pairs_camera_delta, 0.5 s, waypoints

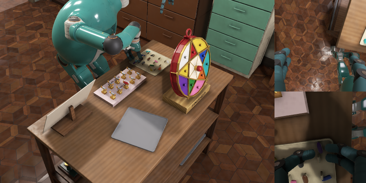R -19 -190 1766, -1 73 68, -72 -48 50, 19, tips 0 -18 130, 12 17 130, -12 18 131. L 195 -565 1892, -1 73 68, -50 59 -64, 126, tips 0 75 145, 12 -74 147, -12 -74 147. Base. Camera 1090, 2 -73 -68

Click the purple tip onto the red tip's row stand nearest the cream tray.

R: position x=+0 y=+11 z=+10 rotation rx=+0.0 ry=-1.2 rz=-1.1 grip=+1 thumb thumb_x=+0 thumb_y=+0 thumb_z=+0 index index_x=+0 index_y=+0 index_z=+0 middle middle_x=+0 middle_y=+0 middle_z=+0 | L: position x=+0 y=+0 z=+0
